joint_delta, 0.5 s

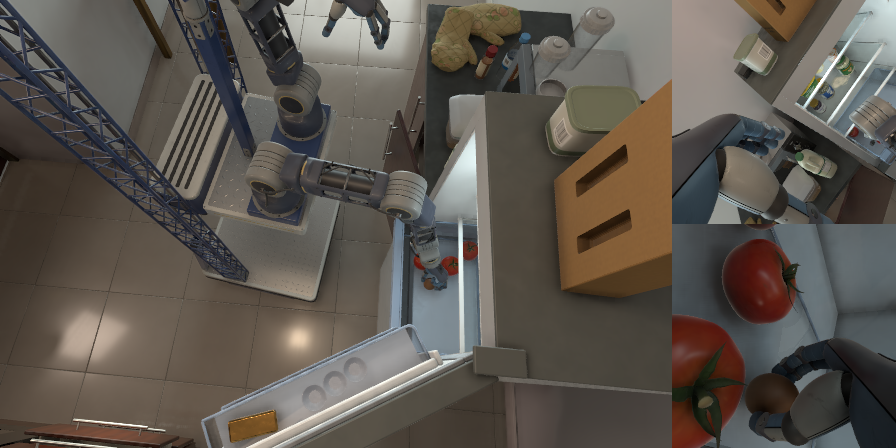R joints 4 74 3 92 58 -33 -63, 745 -234 33, -17 -40 -90, 97 -21 -9, 37, tips 13 14 104, 20 63 105, 5 64 105, -8 34 51. L joints -4 -17 30 63 -12 101 29, 390 -35 857, 0 0 -100, -100 0 0, 81, tips 13 10 103, 18 -89 104, 3 -89 105, -11 -90 102. Torso joints 719. Camera 487 -585 1413, -8 33 -94, 97 23 0

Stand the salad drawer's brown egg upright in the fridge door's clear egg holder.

R509467498532492517498485t501511498i499493499m500493499r500500497
